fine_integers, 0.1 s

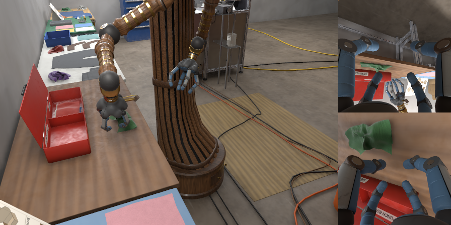R -70 -742 962, -31 29 -91, 0 -95 -30, 60, tips 0 -40 179, 40 0 179, 0 39 179, -40 0 179. L 55 -262 959, -13 -58 -81, 81 41 -42, 99, tips 0 60 179, 59 0 179, 0 -59 179, -60 0 179. Base. Camera 654 -1505 1599, -42 75 -51, 88 47 -3
-7027,-74194,96228,-28027,-678,4490,5958,0,-3982,17897,3962,-12,17891,15,3937,17920,-3970,9,17890,5540,-26205,95912,13593,24850,-8871,9942,0,5977,17888,5927,11,17871,-2,-5924,17877,-5971,-2,17880,0,0,0

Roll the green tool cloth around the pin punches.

-7887,-73058,96947,-28871,-1514,3407,5929,0,-3949,17956,3981,-12,17918,15,3935,17943,-3975,9,17920,5522,-26183,95909,13585,24843,-8870,9961,0,6010,17890,5955,11,17872,-1,-5953,17878,-6024,-2,17882,11,-10,-5
